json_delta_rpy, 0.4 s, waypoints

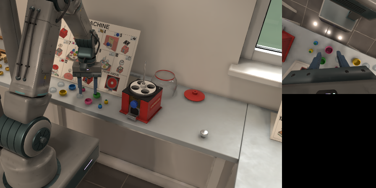R 7 408 64, 4 -7 -100, -88 -47 0, 48. Base. Camera 535 -426 718, -28 78 -56, 92 38 7

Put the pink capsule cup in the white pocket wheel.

{"arm": {"position": {"x": 0.9, "y": 0.0, "z": -40.5}}}
